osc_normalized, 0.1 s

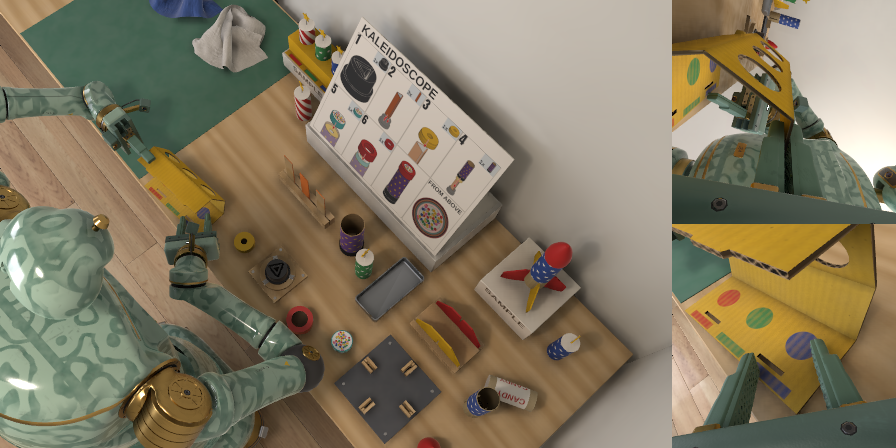R 372 120 17, 55 67 -51, 77 -63 0, 46. L 391 266 108, -5 -100 0, 3 0 100, 3. Base. Camera 198 -502 1416, 26 25 -93, 69 -72 -1

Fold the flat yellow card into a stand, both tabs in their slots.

[0.000, 0.000, 0.000, 0.000, 0.000, 0.000, 0.17, -0.002, 0.000, -0.001, 0.000, -0.008, -0.004, 0.93, 0.000, 0.000, 0.000]
